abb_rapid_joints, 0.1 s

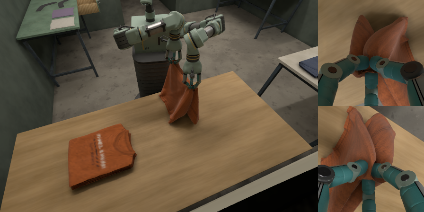R joints 112 -5 -76 86 -114 129 125, 375 114 307, 0 0 -100, -26 97 0, 4, tips 0 -13 145, 2 3 146, -13 4 143. L joints 121 24 -106 72 -109 110 -66, 603 176 308, 20 5 -98, 26 -97 0, 3, tips 0 6 145, 6 -6 147, -12 -6 143. Torso joints 301. Base. Camera 1164 -39 893, -61 4 -79, 10 99 -2
T_ROB_R: MoveAbsJ [112.5,-4.7,-75.9,85.8,-114.3,128.5,124.6], vmax, fine, tool0;
T_ROB_R: g_MoveTo 4.2;
T_ROB_R: Set_thumb [0.0,-12.7,145.1];
T_ROB_R: Set_index [2.1,3.5,146.1];
T_ROB_R: Set_middle [-13.1,3.6,142.6];
T_ROB_L: MoveAbsJ [120.5,24.2,-105.6,72.2,-109.2,110.1,-65.7], vmax, fine, tool0;
T_ROB_L: g_MoveTo 3.1;
T_ROB_L: Set_thumb [0.0,6.2,145.1];
T_ROB_L: Set_index [6.3,-6.3,146.7];
T_ROB_L: Set_middle [-12.0,-6.2,142.6];
Set_torso [301.2];
Set_base [0.0,0.0,0.0];

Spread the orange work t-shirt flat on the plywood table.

T_ROB_R: MoveAbsJ [113.1,-4.8,-75.9,85.2,-113.9,128.8,124.1], vmax, fine, tool0;
T_ROB_R: g_MoveTo 25.9;
T_ROB_R: Set_thumb [0.0,12.6,128.5];
T_ROB_R: Set_index [-29.3,-17.0,113.5];
T_ROB_R: Set_middle [14.9,-8.7,121.3];
T_ROB_L: MoveAbsJ [121.1,24.0,-105.9,71.7,-108.8,110.4,-66.2], vmax, fine, tool0;
T_ROB_L: g_MoveTo 28.6;
T_ROB_L: Set_thumb [0.0,-19.4,126.0];
T_ROB_L: Set_index [-27.2,16.0,113.3];
T_ROB_L: Set_middle [14.3,8.3,122.0];
Set_torso [325.7];
Set_base [-0.1,0.0,0.0];
